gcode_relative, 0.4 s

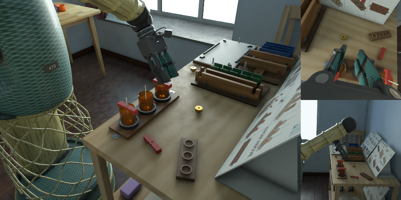R 609 156 936, 54 -8 -84, -15 -99 0, 35. Camera 954 -481 1343, -45 68 -57, 85 53 -4

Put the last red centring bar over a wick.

G91 G1 X24.6 Y-84.0 Z-13.3 A-0.4 B-2.0 C-7.1 S46.6
